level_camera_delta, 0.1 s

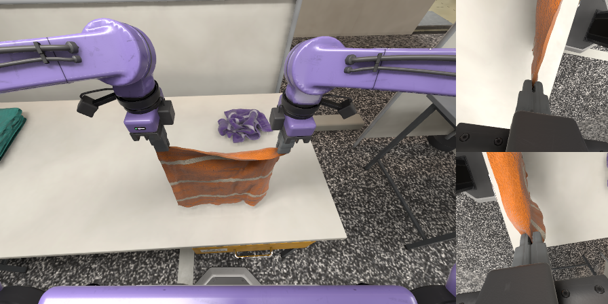R 134 383 289, 0 100 0, -5 0 100, 5. L -150 356 275, 0 100 0, 5 0 -100, 3. Base. Head 0 54. Camera 1521, 0 81 58, 100 0 0

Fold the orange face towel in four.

R486486499500501501502 L487485499500500500497 B500500500 E500500
